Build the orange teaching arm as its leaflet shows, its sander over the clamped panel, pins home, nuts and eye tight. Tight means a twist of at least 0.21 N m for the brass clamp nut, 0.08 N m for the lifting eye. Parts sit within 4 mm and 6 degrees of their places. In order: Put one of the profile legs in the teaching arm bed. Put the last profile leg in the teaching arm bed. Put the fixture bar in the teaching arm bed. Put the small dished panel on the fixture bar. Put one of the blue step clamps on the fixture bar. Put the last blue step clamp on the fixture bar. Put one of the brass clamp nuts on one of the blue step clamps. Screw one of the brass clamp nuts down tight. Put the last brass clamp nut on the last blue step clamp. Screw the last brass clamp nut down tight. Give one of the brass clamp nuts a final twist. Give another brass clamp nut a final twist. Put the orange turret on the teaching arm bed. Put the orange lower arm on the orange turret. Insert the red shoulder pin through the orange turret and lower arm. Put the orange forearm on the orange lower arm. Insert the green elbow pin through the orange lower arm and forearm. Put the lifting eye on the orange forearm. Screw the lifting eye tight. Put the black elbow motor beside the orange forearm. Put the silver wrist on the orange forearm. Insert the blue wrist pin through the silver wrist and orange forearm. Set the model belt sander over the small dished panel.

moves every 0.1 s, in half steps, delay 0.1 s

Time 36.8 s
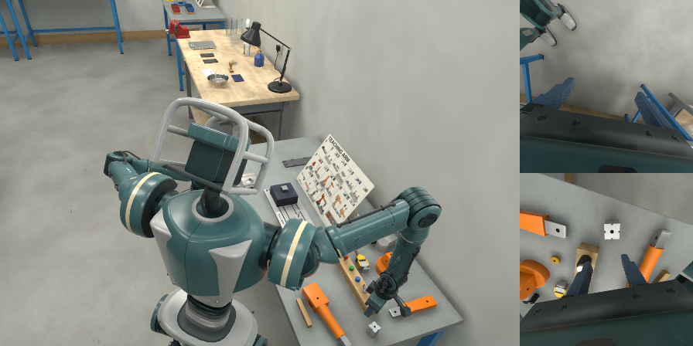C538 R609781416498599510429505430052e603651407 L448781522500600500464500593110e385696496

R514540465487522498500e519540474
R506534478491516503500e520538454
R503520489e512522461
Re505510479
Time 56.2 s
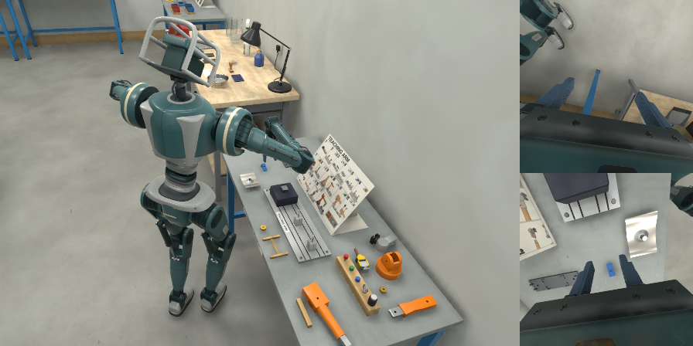C538 R523772618500600499405500470046e553719546 L405781668500600500465500594110e342696639

B545538500
B544537500
B542536499
B541535499
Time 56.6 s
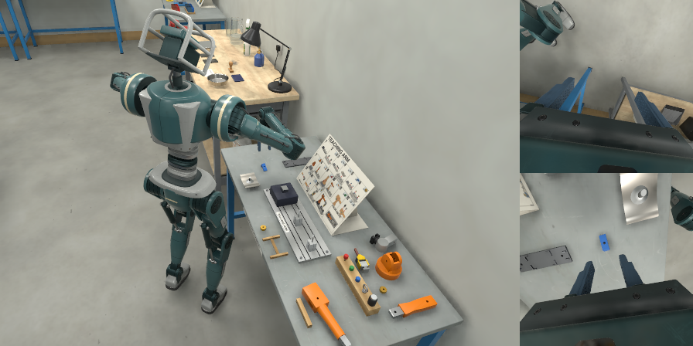C538 R515772643500600499405500470046e544719574 L397781694500600500466500594110e333696668

B539534499
B537532500
B535530500
B532527500
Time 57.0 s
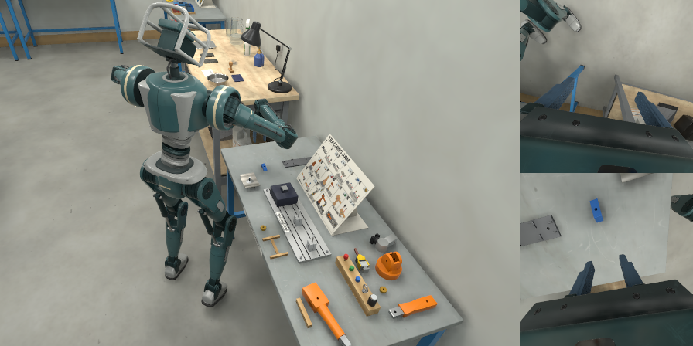C538 R509772663500600499405500470046e538719594 L391781714500600500466500594110e327696688

B531526499
B528524499
B526522499
B524520500
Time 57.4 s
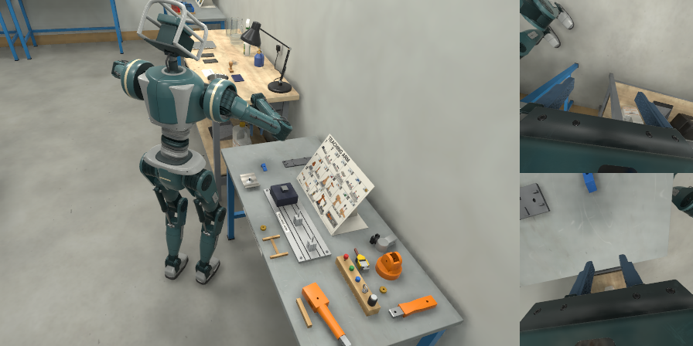C538 R505772677500600499404500471046e534719606 L387781727500600500466500594110e324696700

B521518500
B518516500
B515513500
B513511500
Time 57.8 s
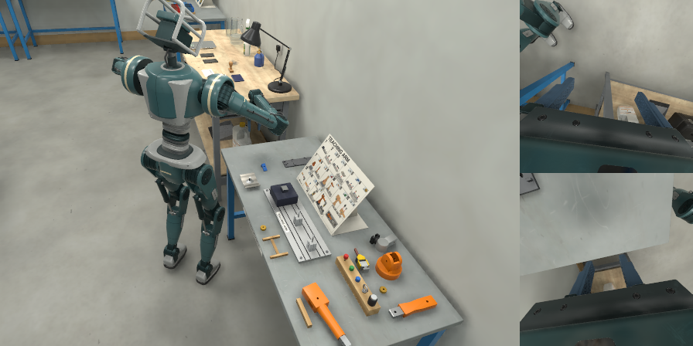C538 R502772687500600499404500471046e531719617 L384781738500600500466500594110e321696712

B510509500
B507506499
B504503500
hold
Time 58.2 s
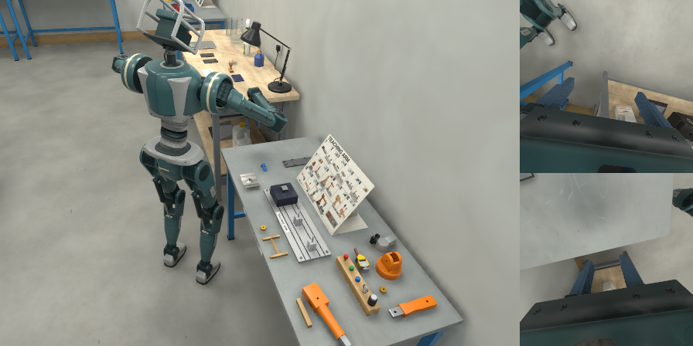C538 R500772692500600499404500471046e529719623 L383781743500600500466500594110e319696718

hold
hold
hold
R514504492500502500534
R532508484500508500500
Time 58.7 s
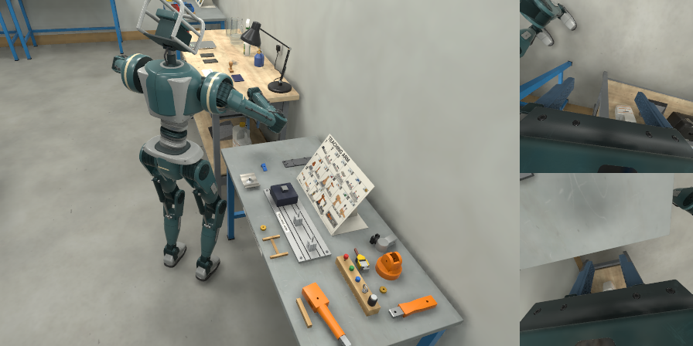C538 R500772692500600499404500471046e529719623 L383781743500600500466500594110e319696718

R555514473500522500500
R570520464500540500500
R585524456500554500500
R590524453500562500500
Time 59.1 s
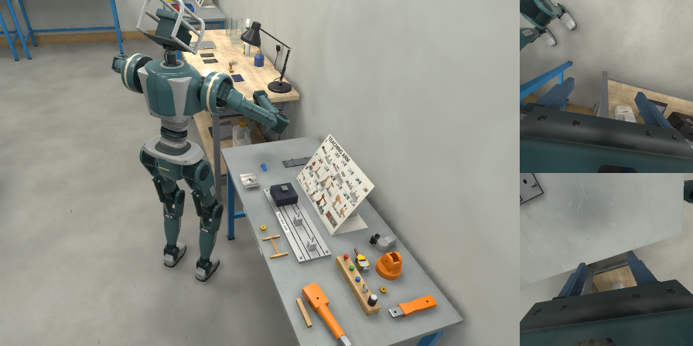C538 R510775687500600499401500486076e532717615 L383781743500600500466500594110e319696718

R592526452500566500500
R590526453501568499500
R590526453501568499500
R590524453500566500500
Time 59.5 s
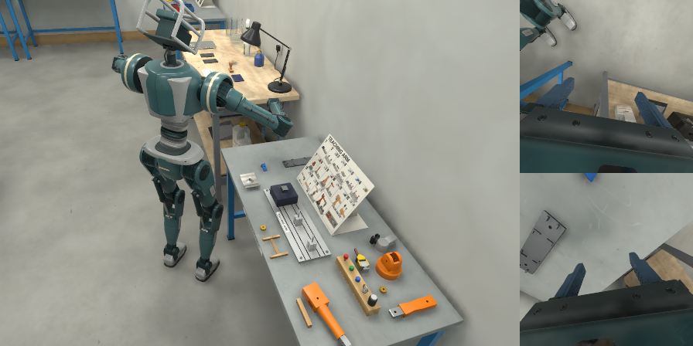C538 R529780677500600499405500533080e534713603 L383781743500600500466500594110e319696718

R593526453500566500500
R592526455500566500500
R592530452500566500500
R590532453501564499500
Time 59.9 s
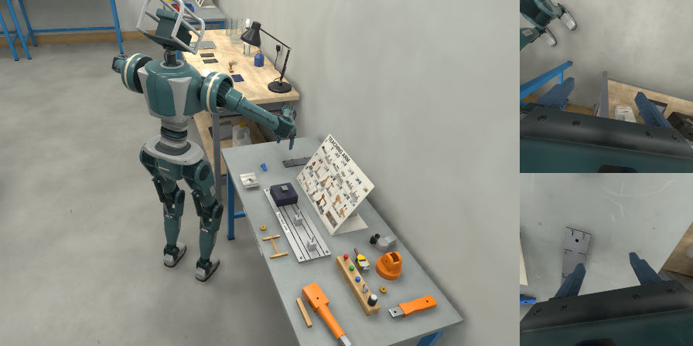C538 R548785667499600499432500573080e535710597 L383781743500600500466500594110e319696718

R580536457501556499500
R568538464500544500500
R546538476499526499500
R526532489
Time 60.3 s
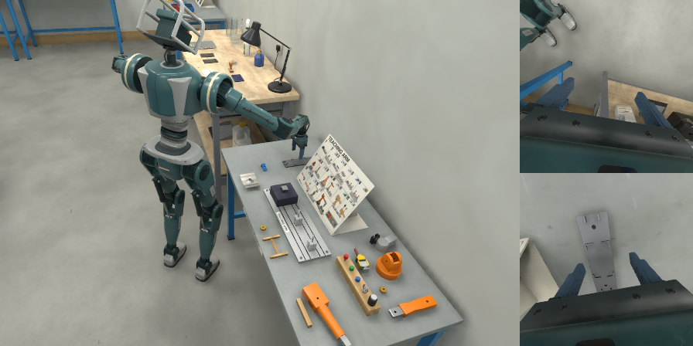C538 R565793658499600499467500594080e534711596 L383781743500600500466500594110e319696718

R510518496
R503506497500500500500
hold
hold
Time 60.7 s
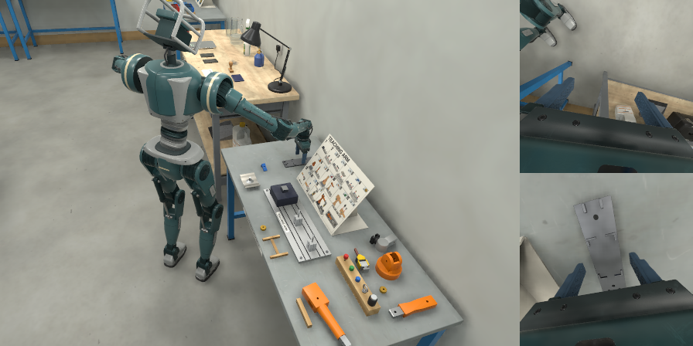C538 R569797657500600499471501596080e533714598 L383781743500600500466500594110e319696718

hold
R500510500
R500520500
R500526500
R500528500501502499500
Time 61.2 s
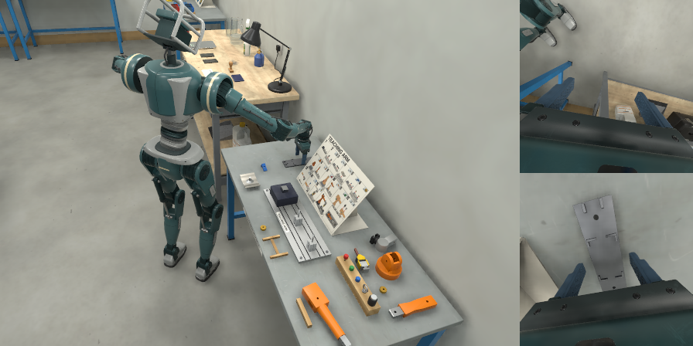C538 R569799656500600499471501596080e533715598 L383781743500600500466500594110e319696718

R500524500
R499518499
R500508500
hold
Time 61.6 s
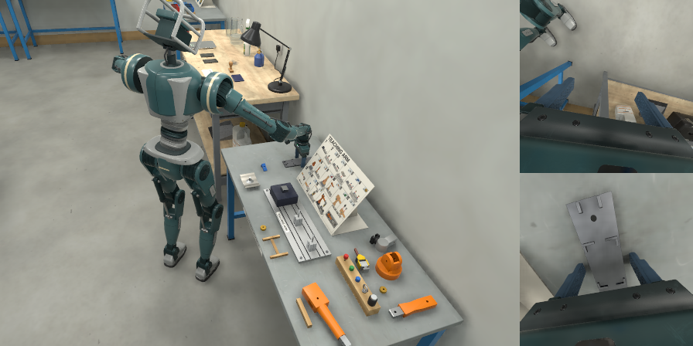C538 R569804657500600500472500596080e531717600 L383781743500600500466500594110e319696718

hold
R500502500500500500460
R500502500500500500460
R500502500500500500460
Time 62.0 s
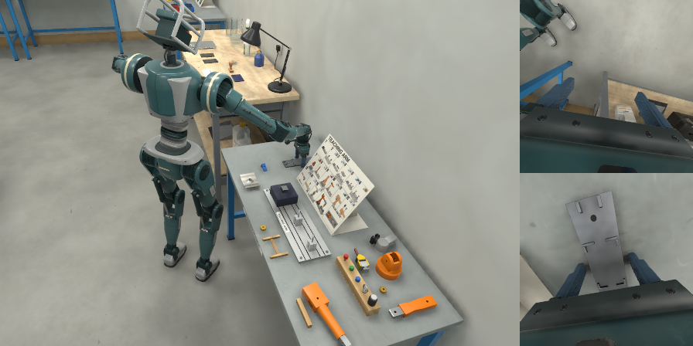C538 R569804656500600500472501596073e531717600 L383781743500600500466500594110e319696718

R499502501500500500460
R500502503500500500460
R499502501500500500490
R499502501500500500490
R499502501500500500490
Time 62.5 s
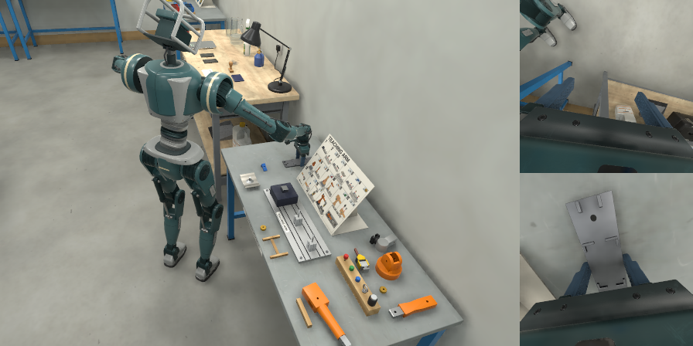C538 R569804656500600499472501596058e531717600 L383781743500600500466500594110e319696718

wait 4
R499488501e507486496
R494472503
R484448504
R467432506
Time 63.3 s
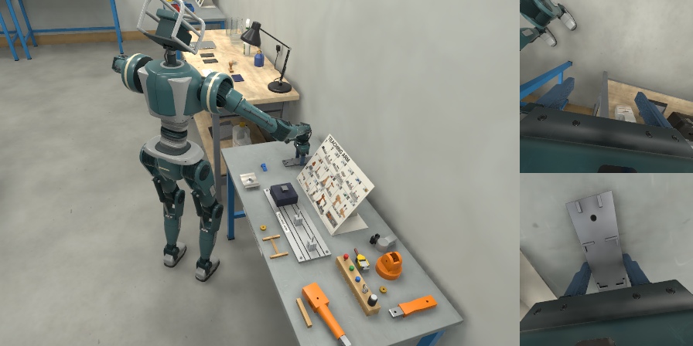C538 R568802657500600499471501596057e533715599 L383781743500600500466500594110e319696718

R452418507
R439410511
R429410512
R426412515
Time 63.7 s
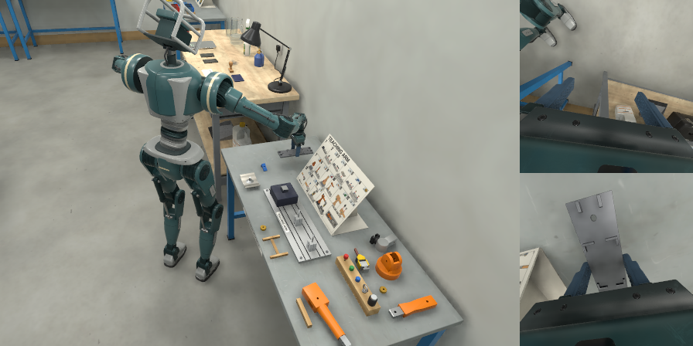C538 R559786658501600499472501596057e535706592 L383781743500600500466500594110e319696718

R425414513
R427416513
R435426512
R446438510
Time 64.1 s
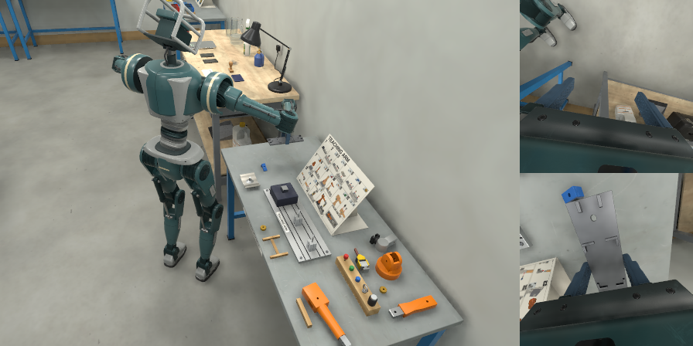C538 R544768661501600499472501596057e537698588 L383781743500600500466500594110e319696718

R460456507
R474470505
R487486504
hold
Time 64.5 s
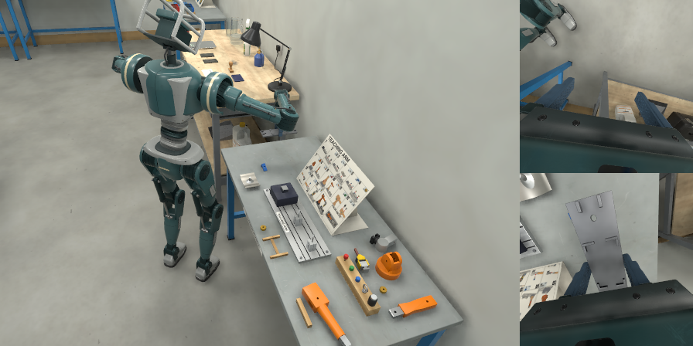C538 R534758662501600499472501596057e538696588 L383781743500600500466500594110e319696718

R500498500
hold
hold
B499499495
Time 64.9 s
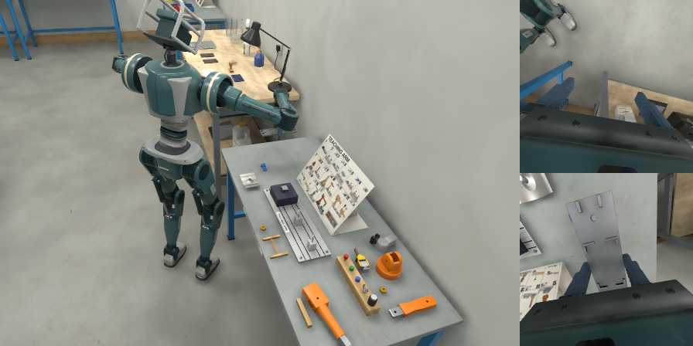C538 R534758663501600499472501596057e538696588 L383781743500600500466500594110e319696718

B497497485
B496494473
B494492462
B492490452
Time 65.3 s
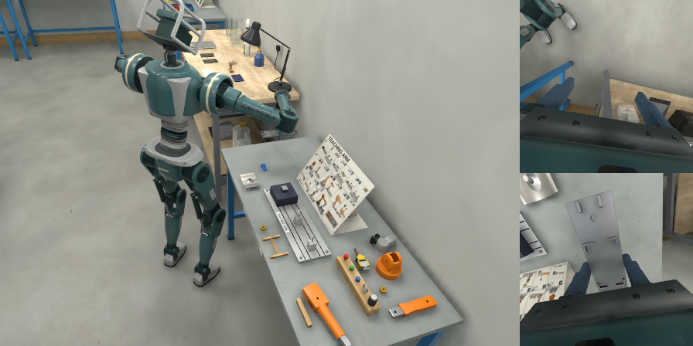C538 R537758656501600499475501597057e537696582 L388781742500600500470500595110e323695720

B490488443
B489486435
B488485429
B487484424
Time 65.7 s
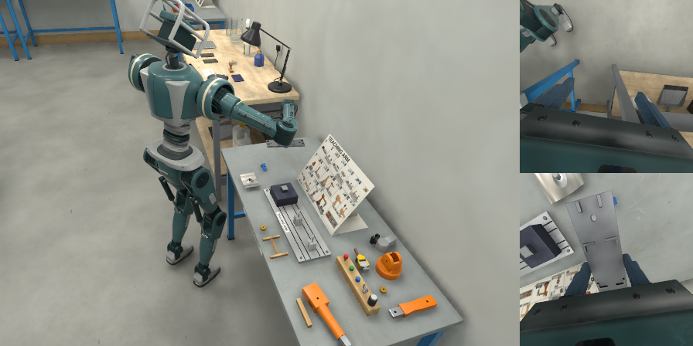C538 R544758625500600499494501600057e530696547 L414781737500600500488500599110e350696728

B486484421
B486483418
B486483417
B486484419
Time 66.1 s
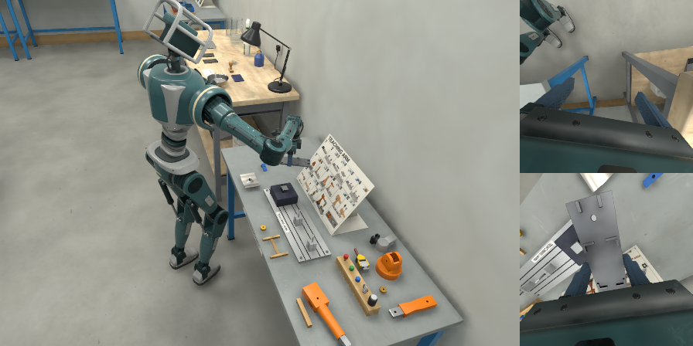C538 R546758590500600499514501599057e518696521 L441781726500600500508500600110e373696730

B486484421
B487485425
B488485430
B489487437
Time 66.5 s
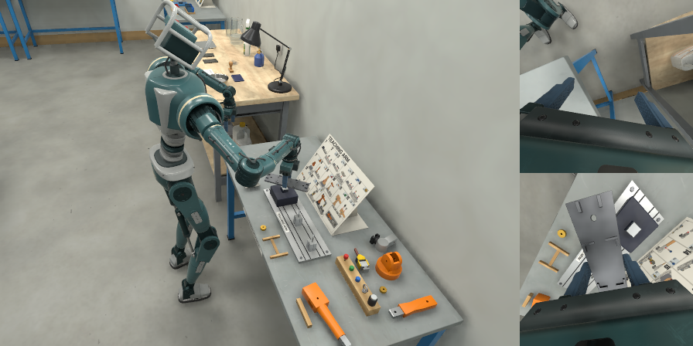C538 R539758551500600499536501593057e496695490 L468781708500600500531500595110e402696727

B491489447
B493491455
B495493465
B496495477
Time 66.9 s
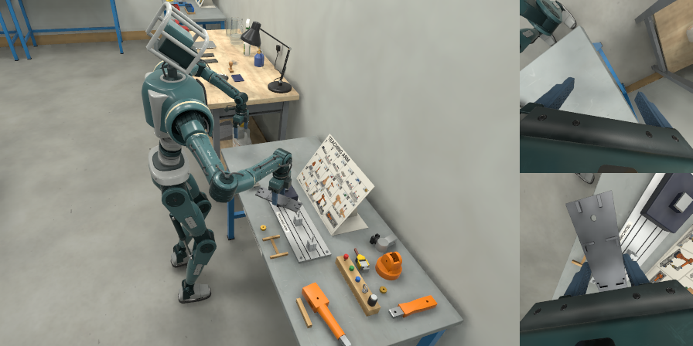C538 R529758525500600499551501586057e476695472 L484781691500600500546500589110e423696721

B498497488
hold
hold
hold
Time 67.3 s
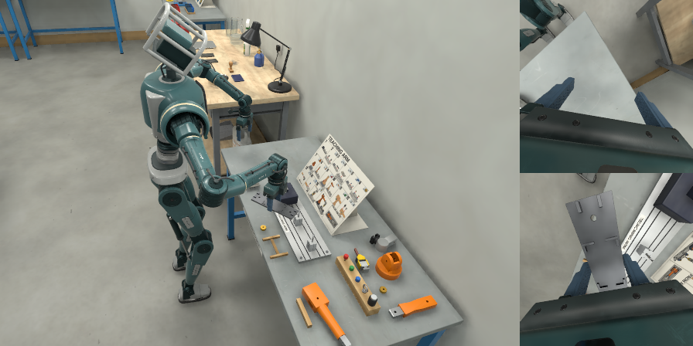C538 R525758518500600499555501584057e471696468 L488781686500600500550500587110e428696718

hold
R501498499
R510502499500502500500
R524506499500506500500
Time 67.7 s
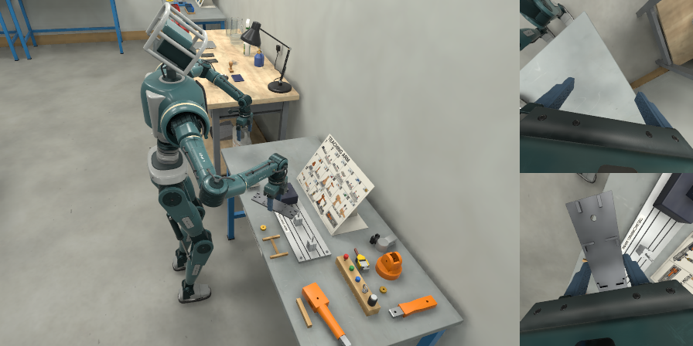C538 R525758518500600499555501584057e471696468 L488781686500600500550500587110e428696718

R542510498500518500500
R562516496500532500500
R581522495500546500500
R594528494500556497500
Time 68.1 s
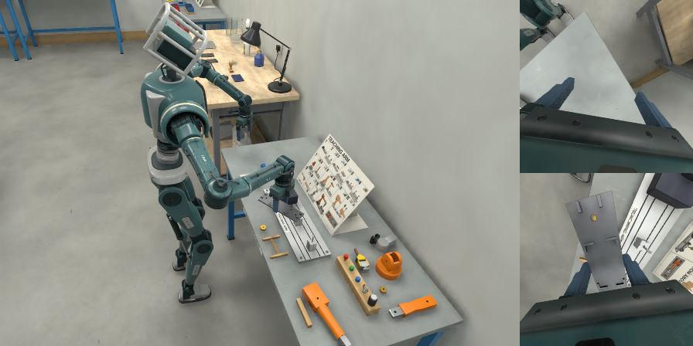C538 R536761517499600499568501573057e477706475 L488781686500600500550500587110e428696718

R596532494500558497500
R591534494500556497500
R575534495499544499500
R557534496499532499500
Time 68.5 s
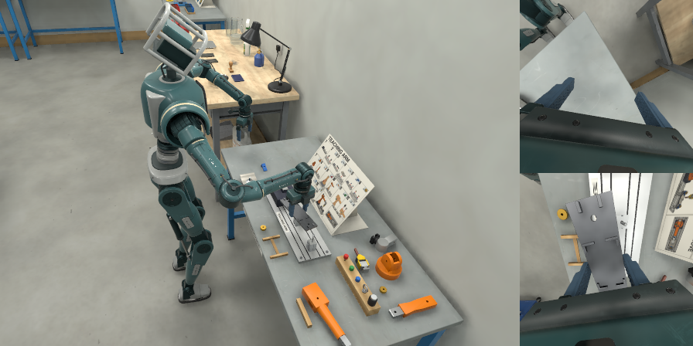C538 R553768517499600500589501545057e485713484 L488781686500600500550500587110e428696718

R533528497500518497500
R514518498
R506508497
R503502500500500500500
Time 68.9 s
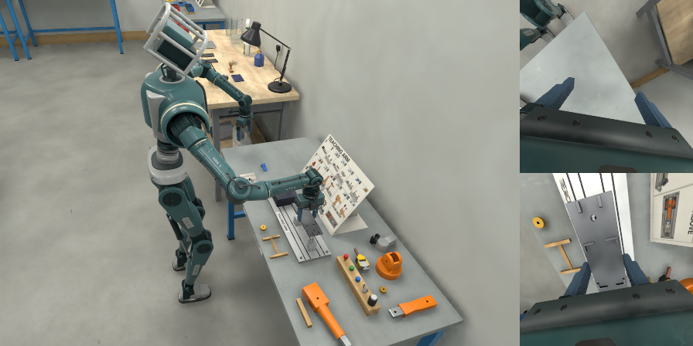C538 R561774516500600499595500531057e490716491 L488781686500600500550500587110e428696718

hold
hold
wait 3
R499500499
R497504500
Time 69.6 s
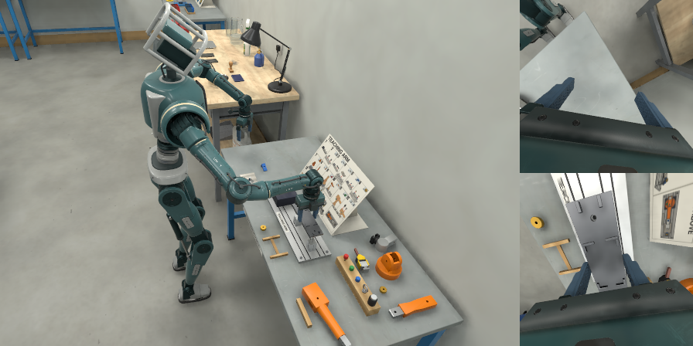C538 R561774516500600499595501531057e490716492 L488781686500600500550500587110e428696718

R497506500500500503500
R499508501
R500508500500500500500
R500508500
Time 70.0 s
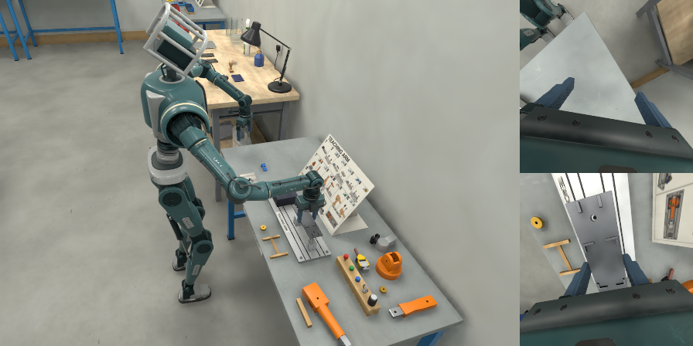C538 R561776516498600499595502531057e490716492 L488781686500600500550500587110e428696718

R500508500
R500510500
R500510500
R500508500
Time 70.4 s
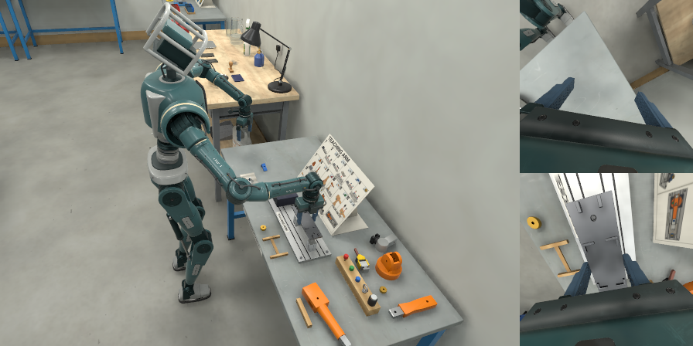C538 R561778516499600499595501531057e490717493 L488781686500600500550500587110e428696718

R500506500
hold
hold
hold
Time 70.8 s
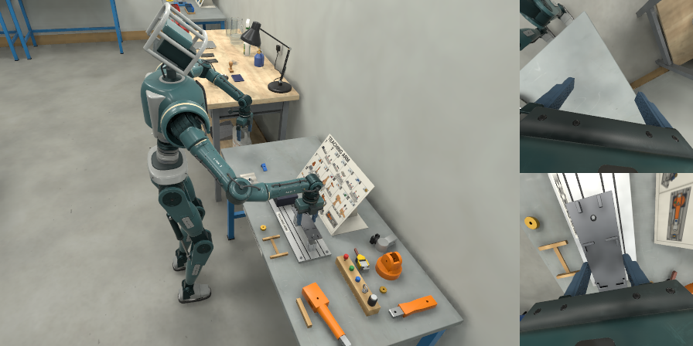C538 R561779516499600499595501531057e490717493 L488781686500600500550500587110e428696718

R500510500
R500522500
R499532501
R500532500
R500526500
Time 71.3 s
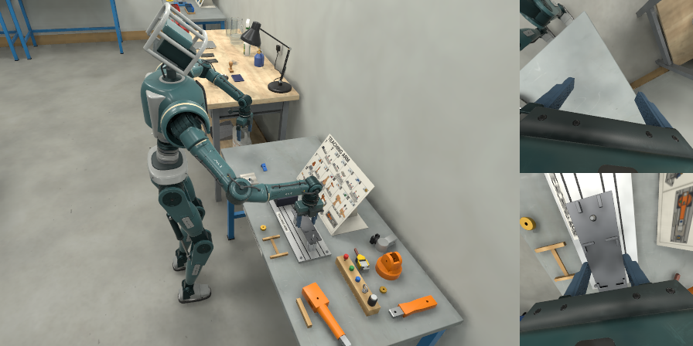C538 R561784516499600499595501531057e490719494 L488781686500600500550500587110e428696718

R500518500
R500512500
R500508500
R500504500
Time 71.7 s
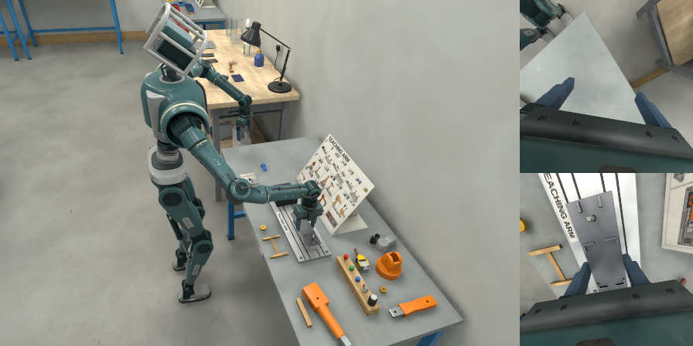C538 R561788516499600499595501531057e490720496 L488781686500600500550500587110e428696718

R500504500
hold
hold
R500504500500500500516
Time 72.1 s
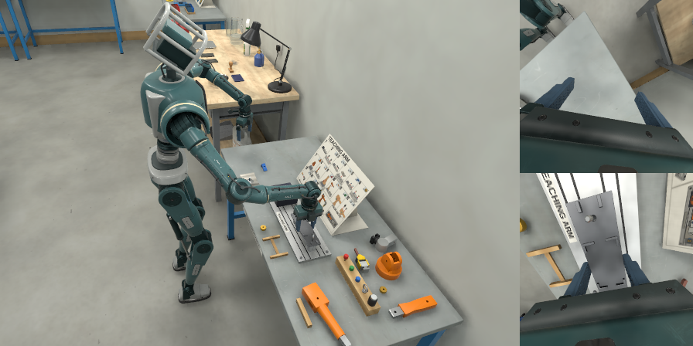C538 R561789516499600499595501531057e490721496 L488781686500600500550500587110e428695718

hold
hold
hold
R500496500
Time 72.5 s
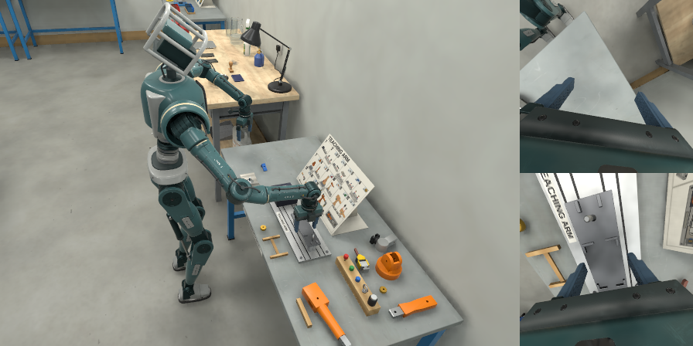C538 R561790516499600499595501531073e490721496 L488781686500600500550500587110e428696718

R500482500
R496464504500500500460
R481450526500494500500
R465444553500486500500e489486474
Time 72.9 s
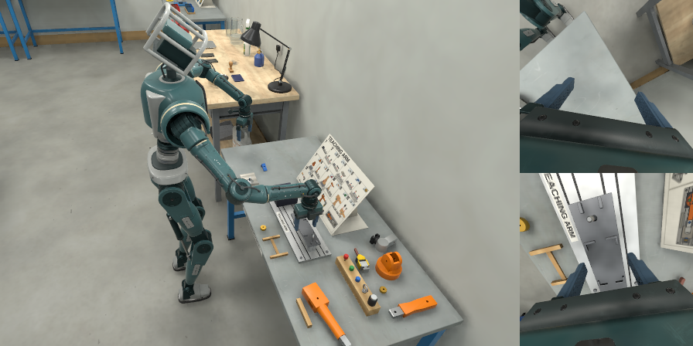C538 R561786516499600499595501531070e490720495 L488781686500600500550500587110e428696718

R447450581501470501500
R435458597501454501500
R429468605500446503500
R429474605500444503500
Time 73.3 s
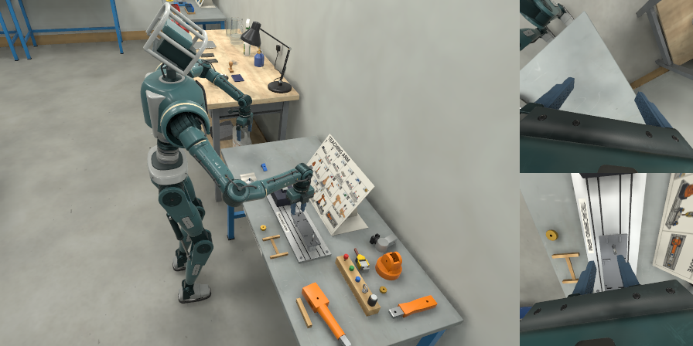C538 R549775534500600499584501554033e488719491 L488781686500600500550500587110e428696718

R429482608501442501500
R427490610501442501500
R427498610501444501500
R427506610501444501500e518520549
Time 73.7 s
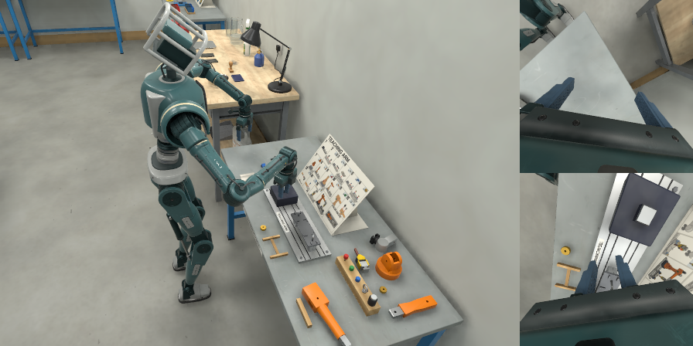C538 R536771553499600499560501580033e489722495 L488781686500600500550500587110e428696718

R429516608500444500500
R429524608500444500500
R429530605501444501500
R430536604501444501500
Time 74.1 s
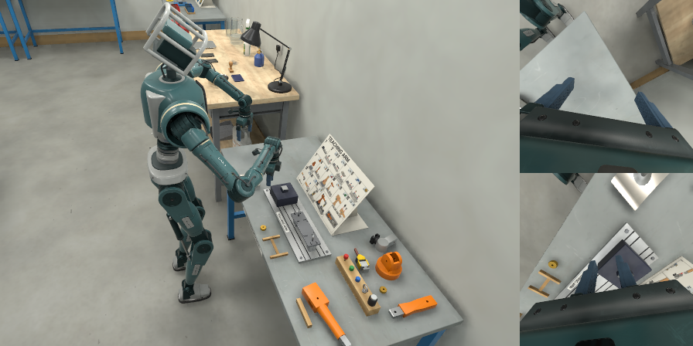C538 R521774576500600499523501597033e492727507 L488781686500600500550500587110e428696718

R433542601501444501500
R433548599501446501500
R441550586501456499500
R451550571501470499500
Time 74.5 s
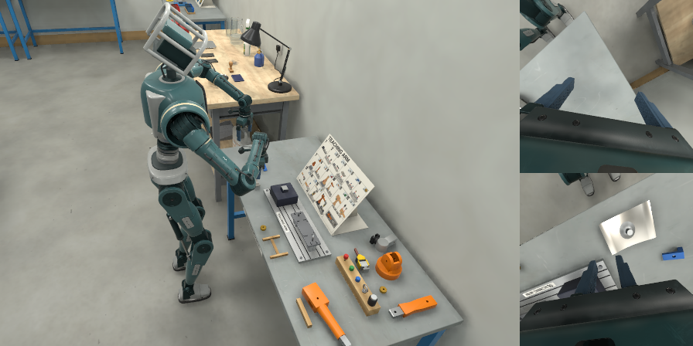C538 R506782597499600499483500598033e493733524 L488781686500600500550500587110e428696718

R469544546501484501500
R484534524e495506521
R495520510
hold
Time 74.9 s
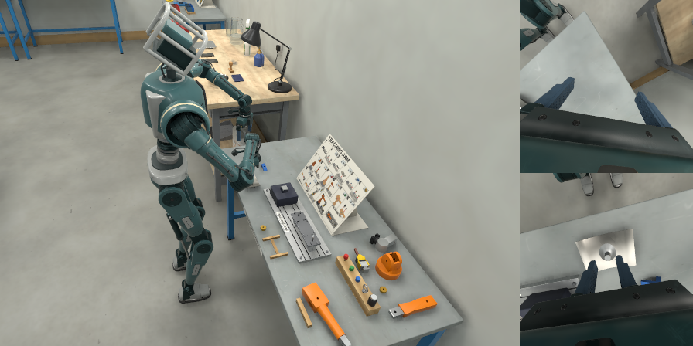C538 R499792608499600499468500595033e491736533 L488781686500600500550500587110e428696718

hold
hold
hold
R500516500499500499500
R500532500
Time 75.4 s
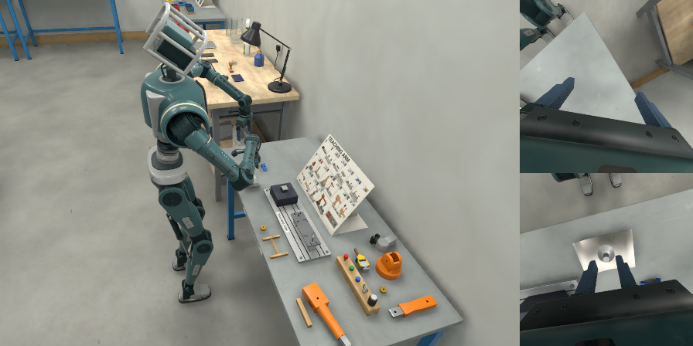C538 R499793608499600500469500595033e491736533 L488781686500600500550500587110e428696718

R500536500
R500526500
R500514500
hold
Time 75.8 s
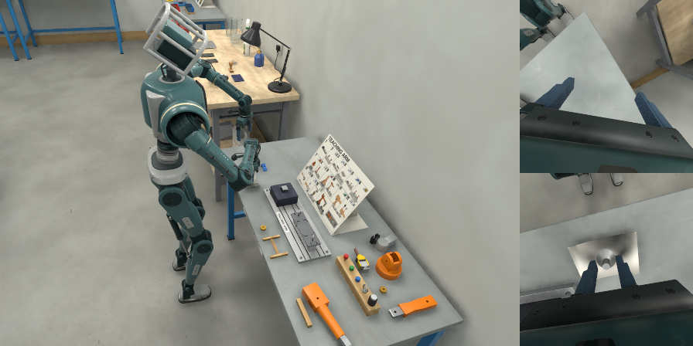C538 R499799608499600499469500595033e489737534 L488781686500600500550500587110e428696718

hold
R500500500500500500466
hold
hold
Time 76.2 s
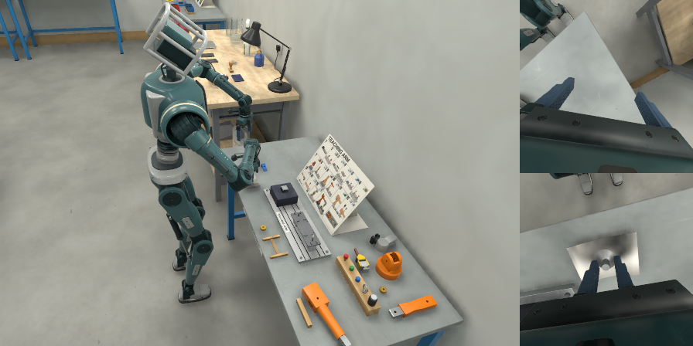C538 R499799608499600499469500595023e489737534 L488781686500600500550500587110e428696718

hold
hold
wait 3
R501484499
R502464496
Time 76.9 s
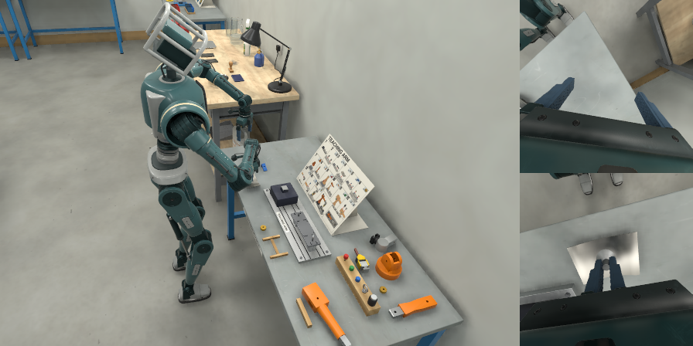C538 R499799608499600499469500595012e489737534 L488781686500600500550500587110e428696718

R507436487
R516418474
R534414451
R549422429500500500500
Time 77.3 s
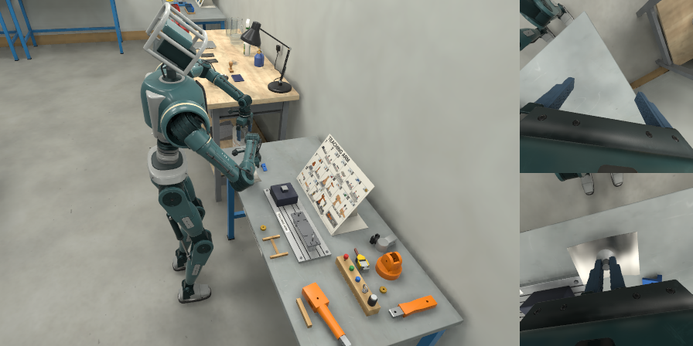C538 R501788605499600499469500595012e492735531 L488781686500600500550500587110e428696718

R559440411e521458420
R564458401e511456413
R568470397e503458412
R570476396e495460416
